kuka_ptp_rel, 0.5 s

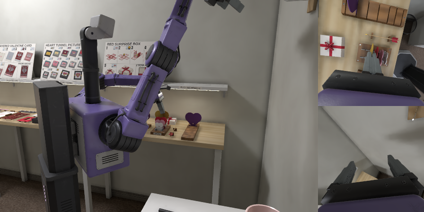R joints 156 14 72 27 68 104 0, 547 -277 674, 89 -11 -44, -25 -93 -27, 94. L joints 127 53 58 95 94 81 -40, 569 235 125, 22 -27 -94, -78 -63 -1, 1. Torso joints 562. Base. Camera -241 -913 496, 55 80 -23, 83 -56 0

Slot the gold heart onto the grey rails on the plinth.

L: PTP_REL {A1 -0.38, A2 0.08, A3 -0.08, A4 0.17, A5 -0.09, A6 -0.54, A7 0.23}
L: GRIP(0.0)
